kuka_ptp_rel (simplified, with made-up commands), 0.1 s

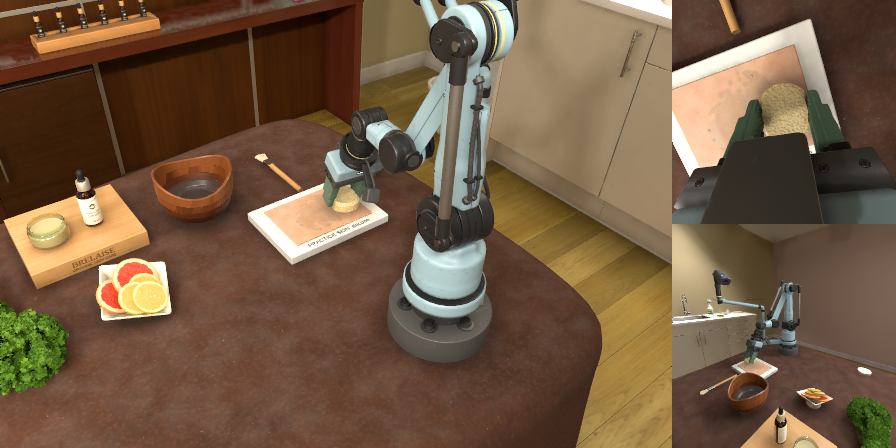R joints 61 4 151 0 66 0, 156 -285 45, 20 -36 -91, -88 -48 0, 50. Camera 147 644 702, 2 -79 -62, -100 -3 1

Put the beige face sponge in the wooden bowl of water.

PTP_REL {A1 -1.09, A2 0.21, A3 -0.10, A4 -0.49, A5 0.01, A6 1.20}
GRIP(49.0)
